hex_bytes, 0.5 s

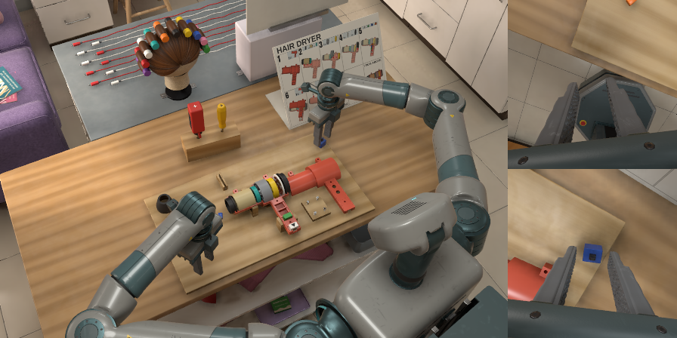R 237 1451 1202, 0 100 -1, 69 0 72, 44. L -129 1322 667, 0 100 0, 54 0 84, 38. Base. Camera 1502, 0 80 59, 100 0 0

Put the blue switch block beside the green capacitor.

8007FF832800800800DBF800800800800800800B40800800800
